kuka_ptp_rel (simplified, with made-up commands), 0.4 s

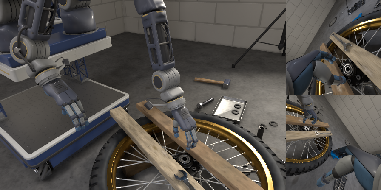R joints -16 53 -33 142 -28 -55 30, 572 -192 429, 0 0 -100, 100 0 0, 81, tips 13 -10 103, 18 89 104, 3 90 105, -11 90 102. L joints 1 79 8 84 -13 -19 -7, 789 54 271, 0 0 -100, -95 31 0, 55, tips 13 -6 105, 20 -73 105, 6 -73 106, -8 -34 56. Torso joints 176. Camera 1056 -426 775, -58 64 -50, 77 64 -7

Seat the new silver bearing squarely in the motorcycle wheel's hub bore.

L: PTP_REL {A1 0.43, A2 -5.12, A3 -0.21, A4 6.59, A5 0.36, A6 -1.49, A7 -0.07}
L: GRIP(55.8)
